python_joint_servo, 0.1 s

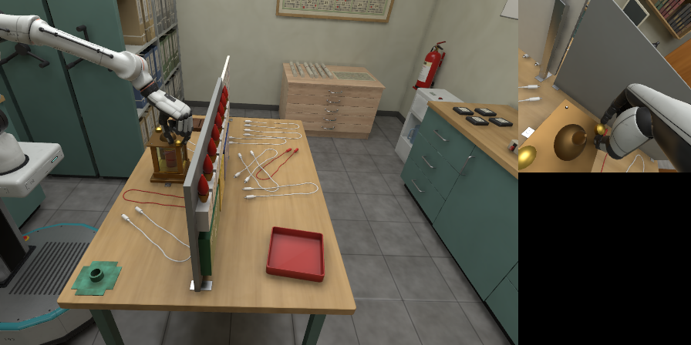R joints -2 20 90 -20 40 -3, 743 12 192, -2 -9 -100, 100 -1 -2, 15, tips 20 40 176, 22 90 178, 9 63 99, -14 58 88, -30 58 80. Torso joints 471. Base. Camera 993 -990 753, 5 82 -57, 100 -2 6
arm.servo_j([-0.029, 0.341, 1.579, -0.357, 0.702, -0.057])
arm.gripper.move(0.015)
arm.move_thumb(0.020, 0.040, 0.176)
arm.move_index(0.022, 0.090, 0.178)
arm.move_middle(0.009, 0.063, 0.099)
arm.move_ring(-0.014, 0.058, 0.088)
arm.move_little(-0.030, 0.058, 0.080)
torso.move(0.471)
base.move(0.000, 0.000, 0.000)

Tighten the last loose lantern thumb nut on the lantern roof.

arm.servo_j([-0.029, 0.340, 1.579, -0.358, 0.701, -0.056])
arm.gripper.move(0.013)
arm.move_thumb(0.007, 0.043, 0.176)
arm.move_index(0.035, 0.088, 0.178)
arm.move_middle(0.009, 0.063, 0.098)
